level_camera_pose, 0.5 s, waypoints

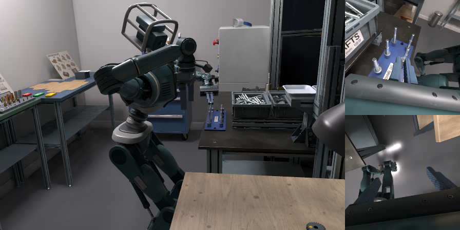R 45 312 1135, 0 100 0, -27 0 -96, 110. L 207 493 1770, 2 53 -85, -100 0 -2, 8. Base. Camera 1410, -1 30 95, 100 4 0
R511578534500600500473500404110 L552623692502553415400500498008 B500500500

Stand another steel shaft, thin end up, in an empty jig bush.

L551624695502540408400500498000
